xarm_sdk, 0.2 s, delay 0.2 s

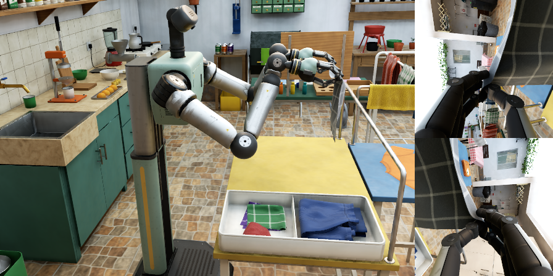R 701 -118 504, 97 -1 -22, 22 0 97, 0, tips 0 -9 146, 23 -4 144, 0 6 149, -23 -4 145. L 701 110 503, 97 0 -22, -22 0 -97, 0, tips 0 7 146, 23 1 145, 0 -8 149, -23 2 145. Base. Camera 484 -1654 869, -17 91 -37, 98 17 -4
right.set_servo_cartesian([701.0, -117.8, 504.5, 102.9, 0.0, 89.5])
right.set_gripper_position(0)
right.move_thumb(0.0, -8.8, 145.6)
right.move_index(23.0, -4.4, 144.4)
right.move_middle(0.0, 6.1, 149.3)
right.move_ring(-23.0, -4.3, 144.8)
left.set_servo_cartesian([701.5, 110.4, 503.5, -103.0, 0.2, -90.3])
left.set_gripper_position(0)
left.move_thumb(0.0, 6.5, 145.9)
left.move_index(23.0, 0.5, 144.6)
left.move_middle(0.0, -8.2, 149.4)
left.move_ring(-23.0, 1.9, 144.6)
base.move(0.0, 0.0, 0.0)

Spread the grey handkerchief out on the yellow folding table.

right.set_servo_cartesian([694.8, -119.0, 464.5, 105.5, 0.0, 89.5])
right.move_thumb(0.0, 0.0, 141.5)
right.move_index(23.0, -4.1, 145.0)
right.move_middle(0.0, -5.0, 144.7)
right.move_ring(-23.0, -4.4, 144.8)
left.set_servo_cartesian([696.2, 112.2, 462.2, -105.7, 0.2, -90.3])
left.move_thumb(0.0, -4.7, 140.6)
left.move_index(23.0, 0.7, 144.6)
left.move_middle(0.0, 5.2, 143.9)
left.move_ring(-23.0, 1.4, 145.1)
base.move(0.0, -0.1, 0.0)
